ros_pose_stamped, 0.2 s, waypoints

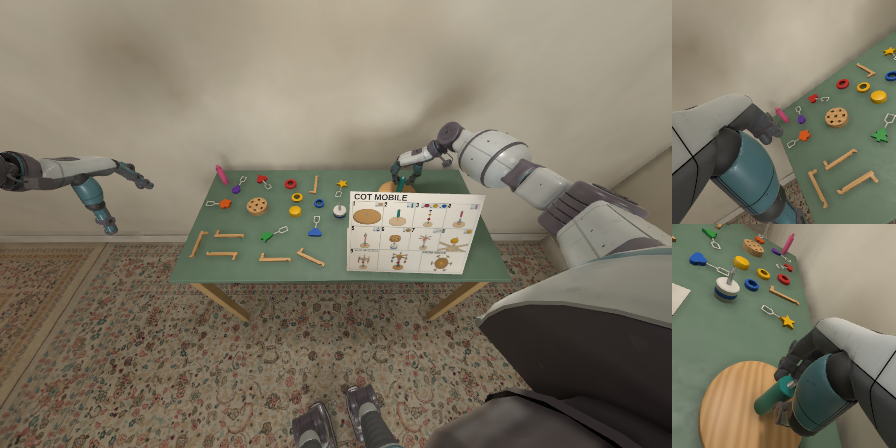R 723 -545 100, 0 0 -100, 64 77 1, 24, tips 20 39 153, 34 86 155, 9 80 154. L 660 332 358, 1 0 -100, -92 39 0, 119, tips 22 14 152, 30 -130 154, 6 -130 154. Base. Head -20 54. Camera 146 -25 776, 55 -20 -81, -34 -94 0
right_pose: {position: {x: 0.7235, y: -0.5450, z: 0.0997}, orientation: {x: 0.342, y: 0.940, z: 0.003, w: 0.001}}
right_gripper: {position: 0.0236}
right_thumb: {thumb_x: 0.0200, thumb_y: 0.0391, thumb_z: 0.1527}
right_index: {index_x: 0.0341, index_y: 0.0859, index_z: 0.1549}
right_middle: {middle_x: 0.0090, middle_y: 0.0803, middle_z: 0.1539}
left_pose: {position: {x: 0.6602, y: 0.3322, z: 0.3585}, orientation: {x: -0.553, y: 0.833, z: 0.000, w: 0.003}}
left_gripper: {position: 0.1190}
left_thumb: {thumb_x: 0.0215, thumb_y: 0.0136, thumb_z: 0.1519}
left_index: {index_x: 0.0299, index_y: -0.1296, index_z: 0.1536}
left_middle: {middle_x: 0.0058, middle_y: -0.1302, middle_z: 0.1545}
base: {forward: 0.0000, left: 0.0000, turn_left: 0.000}
head: {pan: -0.347, tilt: 0.944}

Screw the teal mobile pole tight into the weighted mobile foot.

right_pose: {position: {x: 0.7279, y: -0.5445, z: 0.0977}, orientation: {x: 0.003, y: 1.000, z: 0.000, w: -0.001}}
right_gripper: {position: 0.0040}
right_thumb: {thumb_x: 0.0227, thumb_y: 0.0499, thumb_z: 0.1504}
right_index: {index_x: 0.0326, index_y: 0.0777, index_z: 0.1535}
right_middle: {middle_x: 0.0090, middle_y: 0.0759, middle_z: 0.1529}
left_pose: {position: {x: 0.6594, y: 0.3319, z: 0.3574}, orientation: {x: -0.553, y: 0.833, z: 0.000, w: 0.003}}
base: {forward: -0.0002, left: 0.0001, turn_left: 0.000}
